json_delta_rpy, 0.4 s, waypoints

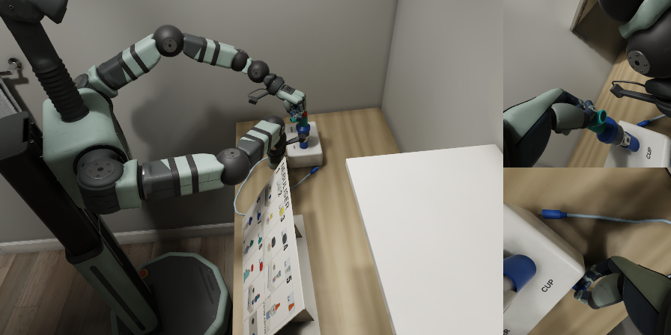R 593 5 836, 40 76 -51, -34 -40 -85, 8, tips 11 28 104, 19 48 105, 6 49 105, -8 36 47. L 664 -20 999, 19 -23 -95, -58 76 -30, 0, tips 29 -55 86, 17 -35 53, 5 -33 53, -8 -32 50. Base. Camera 220 -884 1755, 20 68 -70, 91 -39 -12

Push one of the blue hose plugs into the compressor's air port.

{"right": {"position": {"x": 7.0, "y": -3.1, "z": 1.2}, "rotation": {"roll": -0.1, "pitch": -0.2, "yaw": -0.4}, "grip": 0.00, "thumb": {"thumb_x": 6.0, "thumb_y": 24.0, "thumb_z": -10.0}, "index": {"index_x": -1.6, "index_y": -12.0, "index_z": -5.0}, "middle": {"middle_x": -1.1, "middle_y": -11.8, "middle_z": -5.9}, "ring": {"ring_x": 0.0, "ring_y": -0.4, "ring_z": 0.4}}, "left": {"position": {"x": -2.0, "y": 1.6, "z": -18.9}, "rotation": {"roll": 0.8, "pitch": 1.8, "yaw": 0.1}, "thumb": {"thumb_x": -0.1, "thumb_y": -0.5, "thumb_z": 0.3}, "index": {"index_x": -0.2, "index_y": 0.2, "index_z": -0.1}, "middle": {"middle_x": 0.4, "middle_y": 0.4, "middle_z": 1.0}, "ring": {"ring_x": 0.0, "ring_y": 0.0, "ring_z": -0.1}}, "base": {"forward": 0.1, "left": 0.0, "turn_left": 0.0}}
